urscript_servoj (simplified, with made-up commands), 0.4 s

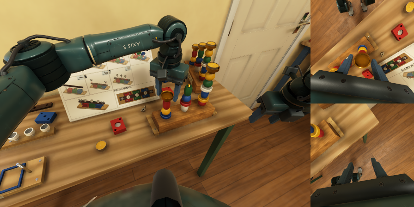R joints 97 75 -98 121 -100 78 47, 425 -322 142, 25 0 -97, 1 -100 1, 53. L joints 90 7 -85 73 -91 95 -141, 500 -17 168, 0 -1 -100, 45 89 -1, 54. Torso joints 420. Base. Camera 111 4 501, 71 4 -70, 5 -100 0
right: servoj([1.6987, 1.3050, -1.7182, 2.1088, -1.7417, 1.3612, 0.8182])
right: rq_move(132)
left: servoj([1.5778, 0.1292, -1.4793, 1.2787, -1.5841, 1.6542, -2.4595])
left: rq_move(129)
set_torso([0.420])
set_base([0.000, 0.000, 0.0000])

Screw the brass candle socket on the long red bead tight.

left: servoj([1.5744, 0.1354, -1.4748, 1.2885, -1.5879, 1.6492, -1.5714])
set_base([0.000, 0.000, 0.0001])
